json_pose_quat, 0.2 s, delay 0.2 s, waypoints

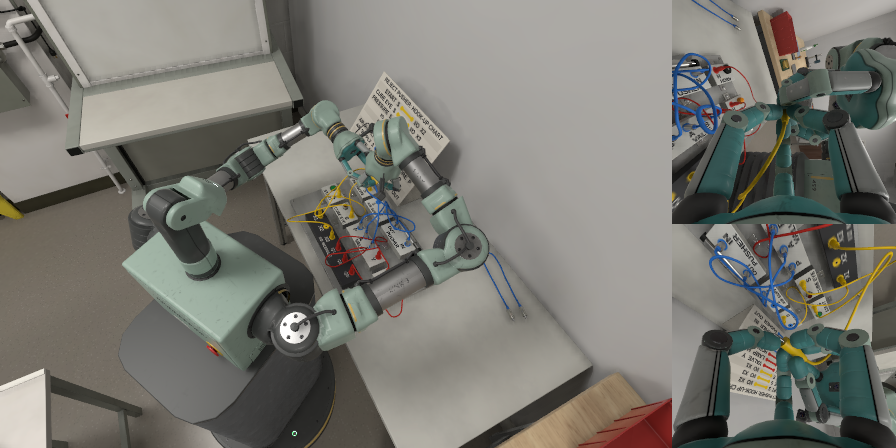R 521 -118 277, 23 19 -96, 2 98 19, 11, tips 0 -13 131, 14 8 132, -10 6 131. L 523 -95 289, -32 -92 -24, 12 -28 95, 7, tips 0 12 146, 9 -5 145, -10 -6 145. Base. Camera -106 -405 1044, 47 32 -82, 57 -82 0
{"right": {"position": [0.521, -0.118, 0.277], "rotation": [0.114, 0.020, 0.989, 0.096], "gripper": 0.011, "thumb": [0.000, -0.013, 0.131], "index": [0.014, 0.008, 0.132], "middle": [-0.010, 0.006, 0.131]}, "left": {"position": [0.523, -0.095, 0.289], "rotation": [0.596, 0.784, -0.051, -0.165], "gripper": 0.007, "thumb": [0.000, 0.012, 0.146], "index": [0.009, -0.005, 0.145], "middle": [-0.010, -0.006, 0.145]}, "base": [0.000, 0.000, 0.000]}

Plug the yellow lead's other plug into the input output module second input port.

{"right": {"position": [0.520, -0.118, 0.278], "rotation": [0.111, 0.016, 0.989, 0.096], "gripper": 0.030, "thumb": [0.000, -0.023, 0.132], "index": [0.021, 0.012, 0.132], "middle": [-0.019, 0.011, 0.132]}, "left": {"position": [0.524, -0.094, 0.289], "gripper": 0.006, "thumb": [0.000, -0.006, 0.135], "index": [-0.010, 0.008, 0.131], "middle": [0.011, 0.007, 0.130]}}
